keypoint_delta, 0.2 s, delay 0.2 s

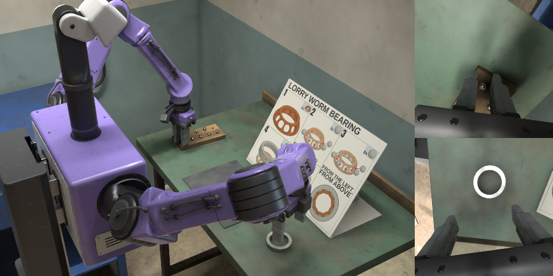R 200 948 1006, 0 100 1, 67 -1 74, 87. L -96 1018 1504, 0 100 0, -74 0 67, 24. Base. Camera 1911, 0 56 83, 100 1 0

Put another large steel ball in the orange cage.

R500500500 L500501500508501493493501506 B500500500
